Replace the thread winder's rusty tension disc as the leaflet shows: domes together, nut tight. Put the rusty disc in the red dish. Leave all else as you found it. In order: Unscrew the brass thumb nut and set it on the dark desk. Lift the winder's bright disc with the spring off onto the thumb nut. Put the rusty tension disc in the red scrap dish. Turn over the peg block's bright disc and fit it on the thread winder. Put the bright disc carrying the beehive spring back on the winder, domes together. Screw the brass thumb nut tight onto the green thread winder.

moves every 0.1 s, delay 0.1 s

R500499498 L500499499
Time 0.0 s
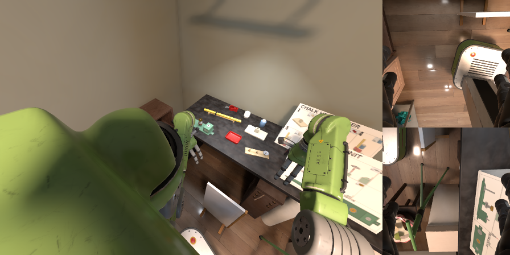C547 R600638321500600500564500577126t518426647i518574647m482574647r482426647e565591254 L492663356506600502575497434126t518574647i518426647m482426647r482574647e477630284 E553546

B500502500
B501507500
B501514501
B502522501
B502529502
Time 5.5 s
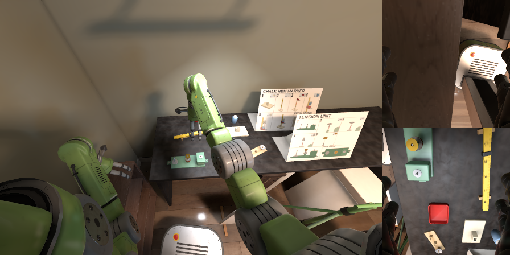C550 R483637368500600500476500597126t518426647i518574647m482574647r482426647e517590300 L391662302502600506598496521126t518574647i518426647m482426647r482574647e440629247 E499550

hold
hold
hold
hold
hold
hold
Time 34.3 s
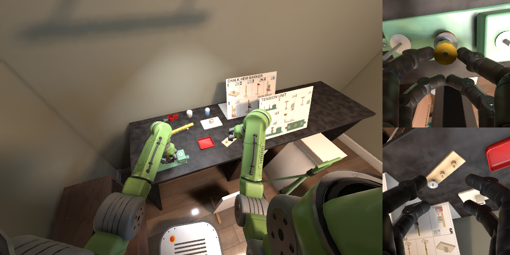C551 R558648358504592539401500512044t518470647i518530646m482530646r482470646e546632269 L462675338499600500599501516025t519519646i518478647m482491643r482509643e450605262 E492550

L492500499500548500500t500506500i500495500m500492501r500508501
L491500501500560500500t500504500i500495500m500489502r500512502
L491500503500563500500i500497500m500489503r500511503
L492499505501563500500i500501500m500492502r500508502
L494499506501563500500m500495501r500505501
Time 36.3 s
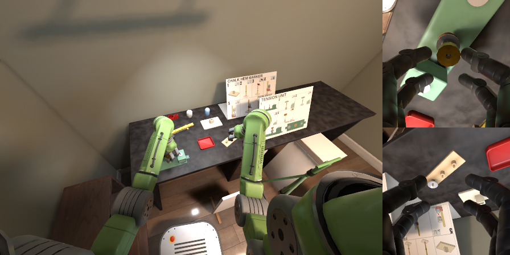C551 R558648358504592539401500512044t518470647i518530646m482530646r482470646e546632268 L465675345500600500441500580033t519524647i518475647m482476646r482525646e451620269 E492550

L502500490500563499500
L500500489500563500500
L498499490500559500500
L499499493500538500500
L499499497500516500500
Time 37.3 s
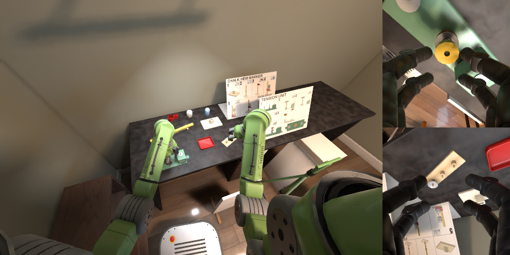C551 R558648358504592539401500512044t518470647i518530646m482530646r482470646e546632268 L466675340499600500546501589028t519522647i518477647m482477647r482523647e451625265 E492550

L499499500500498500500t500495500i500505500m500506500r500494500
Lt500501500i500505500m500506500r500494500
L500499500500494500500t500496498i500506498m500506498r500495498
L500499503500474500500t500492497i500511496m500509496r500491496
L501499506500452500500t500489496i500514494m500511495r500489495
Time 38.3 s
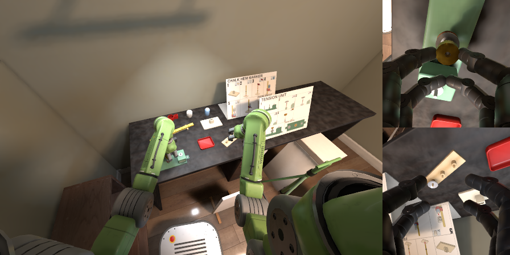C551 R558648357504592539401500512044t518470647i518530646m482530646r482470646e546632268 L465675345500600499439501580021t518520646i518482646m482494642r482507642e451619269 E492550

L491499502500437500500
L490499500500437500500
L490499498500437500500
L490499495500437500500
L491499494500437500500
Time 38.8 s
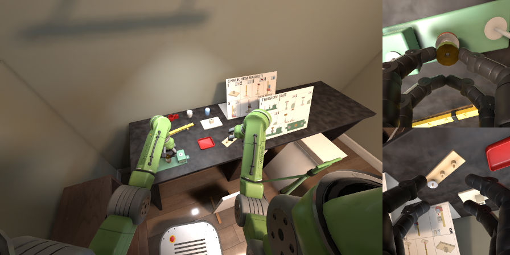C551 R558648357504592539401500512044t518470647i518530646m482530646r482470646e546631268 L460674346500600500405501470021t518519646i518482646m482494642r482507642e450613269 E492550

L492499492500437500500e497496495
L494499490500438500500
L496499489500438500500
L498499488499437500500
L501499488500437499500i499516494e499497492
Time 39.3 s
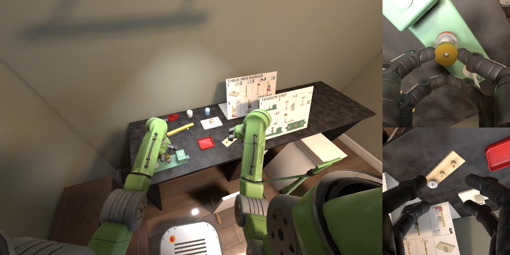C551 R558648357504592539401500512044t518470647i518530646m482530646r482470646e546632268 L457674343500600500484500401021t518518646i518481646m482494642r482507642e449610265 E492550

Re500500502 L503499489500437499500e500506492
L505499489500437500500e500507493
L506499490500437500500e501503495
Re500499501 L508499492500438500500t501491496i499516494e502503496
L509499494500438499500e502501498
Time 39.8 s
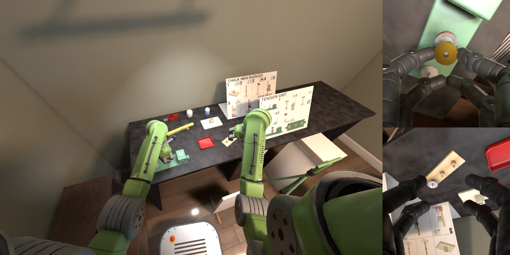C551 R558647358504592539401500512044t518470647i518530646m482530646r482470646e546631269 L459674339499600500582501442021t518518646i518480646m482494642r482507642e449612262 E492550

L510499496500437499500e502501500
L510499498500441499500e503499501
L507499499500462500500e502499502
L503499499500485500500
hold
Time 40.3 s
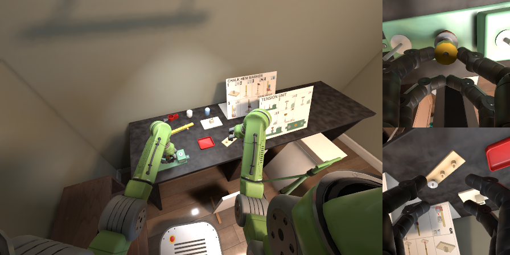C551 R558648358505592539401500512044t518470647i518530646m482530646r482470646e546631268 L462674338499600500599501517021t519518646i518481646m482494642r482507642e450612262 E492550

hold
Lt500493498i499513496m500502500
L500499499500502500500t500498499i500504499m500501500r500499500
Lt500501500i500499500m500499500r500501500
L499499499500506500500t500501500i500499500
L496499499500526500500t500502500i500499500m500498500r500502500
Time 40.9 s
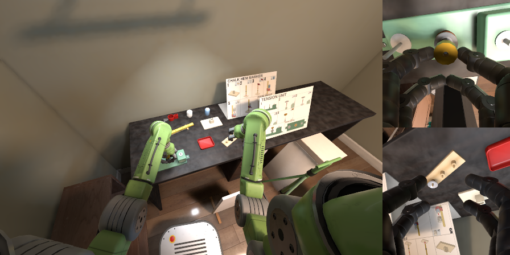C551 R558648358504592539401500512044t518470647i518530646m482530646r482470646e546631268 L462674338499600500599501514024t519519646i518478647m482492642r482508642e450612262 E492550

L492500499500547500500t500503500i500498500m500497500r500503500
L491500501500559499500t500505500i500496500m500492501r500508501
L491500503500561499500i500495500m500488503r500512503
L492499505501562500500m500488503r500512503
L494499506501561500500t499501500i500500499m500491503r500509503
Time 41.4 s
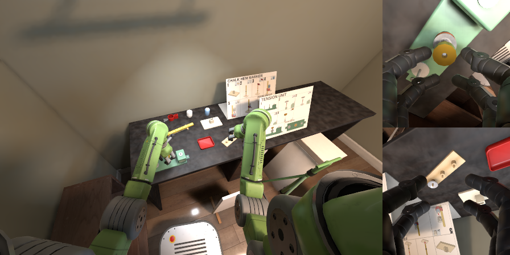C551 R558648358504592539401500512044t518470647i518530646m482530646r482470646e546631268 L458674339500600500568500427035t519524646i518473647m482481645r482519645e449615262 E492550

L496499507500561500500i500502500
L497499508500561500500m500497501r500503501
L499499508500562500500
L501500508500561500500
L503499508500561500500
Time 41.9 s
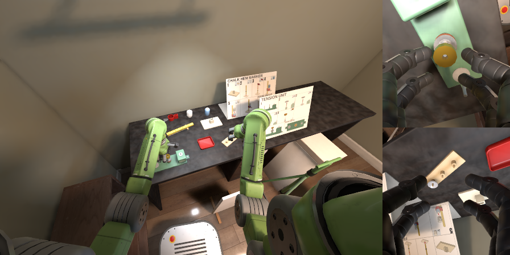C551 R558648358504592539401500512044t518470647i518530646m482530646r482470646e546631268 L457674344500600500467500406033t518525646i518475647m482476646r482524646e449618267 E492550

L505499507501561500500
L507499505501562500500
L508499503500561500500
L509499502500561500500
L509499500500561500500
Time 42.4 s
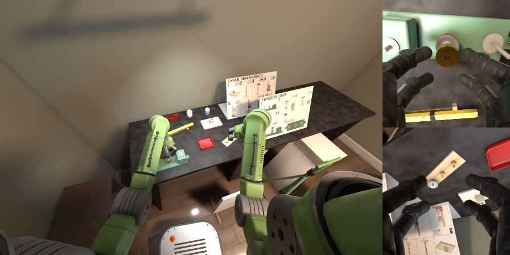C551 R558648358504592539401500512044t518470647i518530646m482530646r482470646e546631268 L461674346500600500403500475033t518525646i518475647m482476646r482524646e450620270 E492550

L509500498500561500500
L508500496500561500500
L507499494500561500500
L506499492500561500500
L505499491500561499500
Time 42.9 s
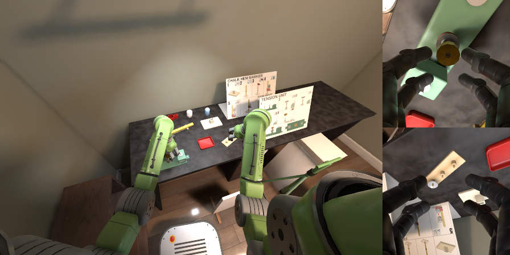C551 R558648358504592539401500512044t518470647i518530646m482530646r482470646e546631268 L465674345500600499441500581033t518525646i518475647m482476646r482524646e452625270 E492550

L503500490500561499500
L501499490500561500500
L499500490500558500500
L499499494500537500500
L499500497500515500500
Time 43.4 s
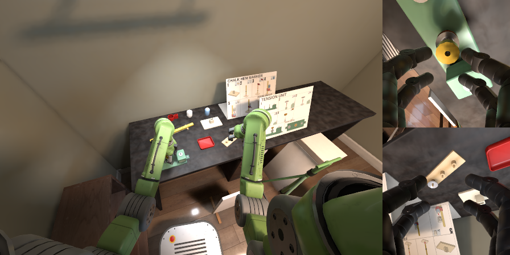C551 R558648358504592539401500512044t518470647i518530646m482530646r482470646e546631268 L466674341500600500533501595033t518525646i518475647m482476646r482524646e452629267 E492550

hold
hold
L500499499500499500500t500498500i500503500m500502500r500498500
L500499499500498500500t500493500i500509500m500508500r500492500
Lt500497500i500502499m500502500r500498500
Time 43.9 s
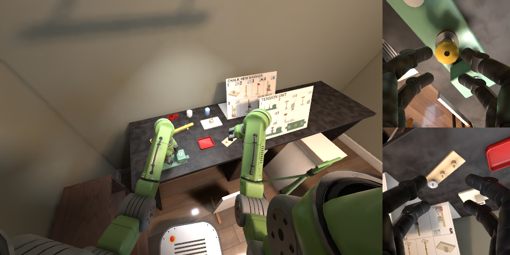C551 R558648358504592539401500512044t518470647i518530646m482530646r482470646e546631268 L466674341500600499534501594030t518524646i518477647m482477646r482523646e452629267 E492550

Lt500496499i500508498m500507498r500493498
L499500499500498500500t500491496i500515494m500514495r500486495
Lt500492497i500513496m500511496r500489496
L499499500500498500500t500493498i500509497m500505499r500495499
L499499500501495500500i500509497
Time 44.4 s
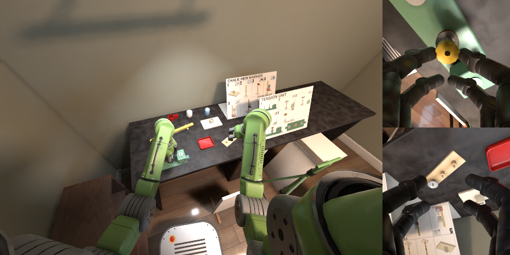C551 R558648358504592539401500512044t518470647i518530646m482530646r482470646e545631268 L466674341500600499531501595022t518520646i518482646m482491642r482509642e451628267 E492550

L499499503501475500500i500510497
L500499506500454500500t501492497i500512496m500502499r500498499
L498499508500442500500t501490497i500514495m500504498r500496498
L496499508500439500500t500488496i500516494m500506497r500494497
L494499507500438500500t500486495i500518493m500507497r500493497
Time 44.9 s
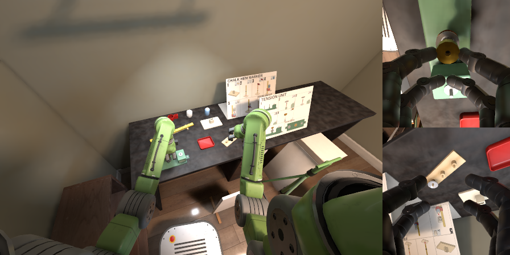C551 R558648358504592539401500512044t518470647i518530646m482530646r482470646e545631268 L466674344500600500458500591022t518520646i518482646m482493642r482507642e451625269 E492550

L492499505500438500500t500485494i500520492m500508497r500493497
L490499503500438500500t501484494m500508497r500492497
L489499501500438500500
L489499499500438500500
L490499496500439500500e497496499
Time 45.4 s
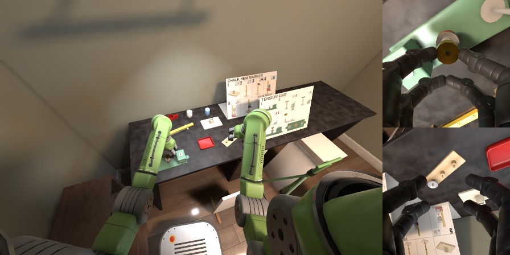C551 R558648357504592539401500512044t518470647i518530646m482530646r482470646e546631267 L462674347501600500400501505021t518520646i518483646m482494642r482506642e450619270 E492550

L490499494500439500500
L491500492499439500500
L493500490499439500500i500521491
L495499489500438500500
L497499488500438500500
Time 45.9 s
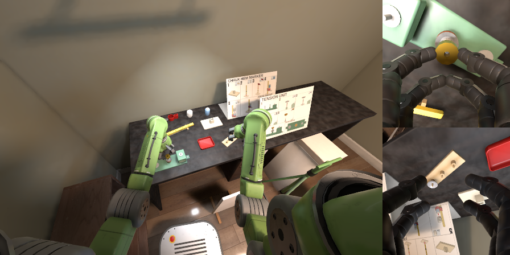C551 R558648357504592539401500512044t518470647i518530646m482530646r482470646e546631268 L458673344500600501449501414021t518519646i518482646m482494642r482506642e449616267 E492550

L498499488500439500500
L500500488500439499500
L502499489500439499500t500487495i500523490e500494493
L505499490499439500500e501495494
Re500499500 L506499491499439500500e501495495
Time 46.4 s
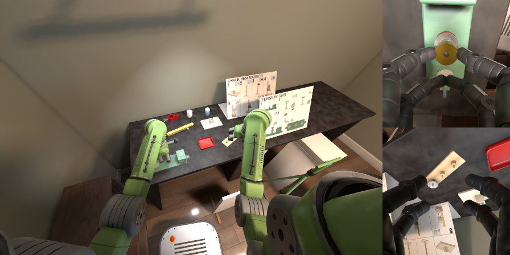C551 R558648358505592539401500512044t518470647i518530646m482530646r482470646e546631268 L458674340500600500552501414020t518518646i518481646m482494642r482506642e449614263 E492550

L508500492500439500500e502498495
L509500493500439500500e502502496
L510499496500439500500e502501499
L509499497500443499500
L506497498500463499500
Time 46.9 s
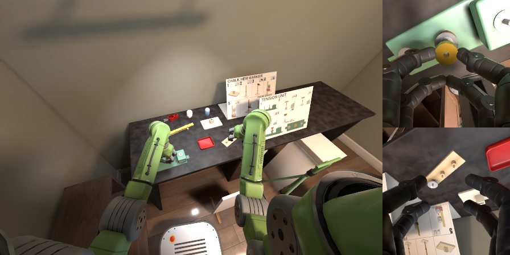C551 R558648358504592539401500512044t518470647i518530646m482530646r482470646e546631268 L462674338499600500600501504020t518518646i518482646m482494642r482506642e450613262 E492550

L503495499500485500500
L501492499
L500490499t500489496i500519492m500504498r500496498e500500501
L500488499t500488495i500522491m500506497r500494497e500501501
L500489499t500492497i500515495m500500499r500500499e500501501
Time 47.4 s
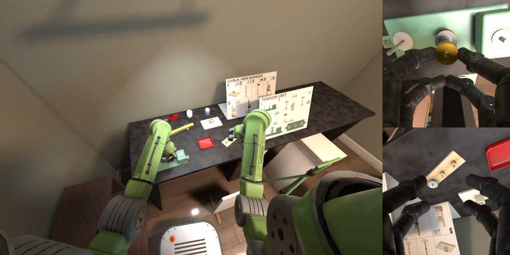C551 R558648358504592539401500512044t518470647i518530646m482530646r482470646e546631269 L462670338499600500599501517021t518519646i518482646m482494642r482506642e450611262 E492550

L499492499t500495499i500510497m500496502r500504502e500499501
L499497499t500494498e500499501
Li501509497e500500501
hold
L500498499
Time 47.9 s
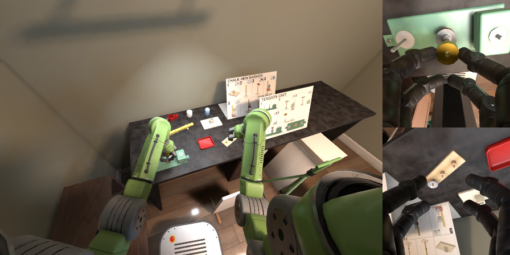C551 R558648358504592539401500512044t518470647i518530646m482530646r482470646e546631269 L462668338499600500599501517022t518520646i518482646m482490644r482510644e450611262 E492550

L499494502
L498490504500503500500
L495492505500519500500
L492496505500537500500
L490500508500550500500t500493497i501510496m500501499r500499499
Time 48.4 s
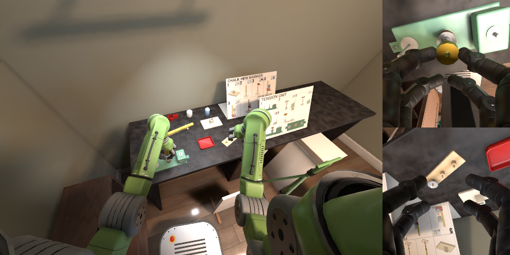C551 R558648358504592539401500512044t518470647i518530646m482530646r482470646e546631269 L461665340499600500600501491022t518520646i518482646m482490644r482510644e450610264 E492550

L489501512500556500500t500491496i501513495m500503498r500497498
L489501515501558500500t500489496i501515494m500505497r500495497
L489502517501558500500t500488496i501517493m500506497r500494497
L491501519500558500500t500486495i501519492m500507497r500493497
L492501520500558500500t500485495i501521491m500508497r500492497
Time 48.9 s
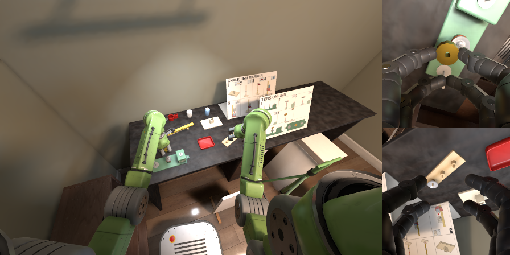C551 R558648358504592539401500512044t518470647i518530646m482530646r482470646e546631269 L455666348500600500546500411021t518519646i518482646m482494641r482506641e449614272 E492550

L495501520500558500500i501521491
L496502519501558500500i501521491
L498502519501558500500i501521491
L500502517500558500500
L502503516500558500500
